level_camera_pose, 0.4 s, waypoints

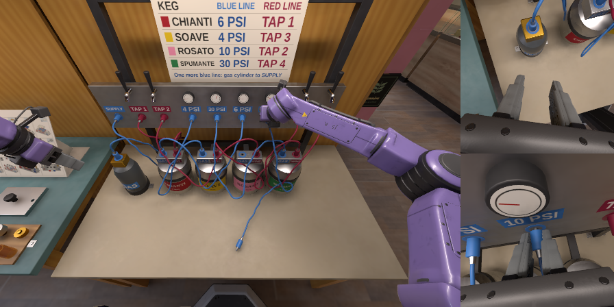R 148 418 561, 0 72 69, 100 0 0, 17. L -473 408 333, 15 94 31, 91 -1 -42, 38. Base. Head 1 48. Camera 739, 0 74 67, 100 0 0
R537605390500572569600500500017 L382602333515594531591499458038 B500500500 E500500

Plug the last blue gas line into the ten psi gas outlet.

R537605393500570571600500499000 L382602334515594531591499458038
